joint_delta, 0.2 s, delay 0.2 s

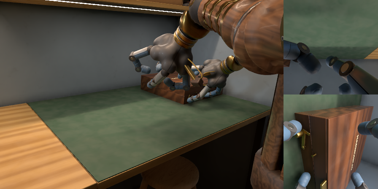R joints 1 -27 1 116 15 -36 25, 558 -224 79, 81 11 -57, 51 -61 61, 143, tips 0 -83 178, 79 0 179, 0 79 179, -79 0 179. L joints -12 -39 -22 138 -38 -69 -6, 374 115 159, 64 11 -76, -65 60 -46, 15, tips 0 0 179, 34 0 132, 0 -34 132, -34 0 132. Torso joints 528. Base. Camera -223 471 324, 84 -46 -28, -47 -88 3

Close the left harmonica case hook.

R498501508510502490493482t500516500i500500500m500500500r500499500 L500500499500500500500501t500501499i500500500m500500500r500500500 B500500500
